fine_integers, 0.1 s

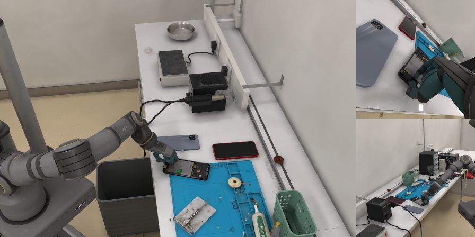R 298 414 13, 4 2 -100, 93 37 5, 4, tips 15 26 90, 15 49 91, 5 37 54. Camera 830 -242 1005, -44 59 -68, 80 60 0
29847,41358,1294,17522,25760,658,443,1497,2631,8997,1520,4924,9147,545,3745,5430

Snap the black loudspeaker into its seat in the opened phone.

29937,41375,1194,17529,25862,671,12,1540,3041,8828,1614,4616,8994,544,3695,5492
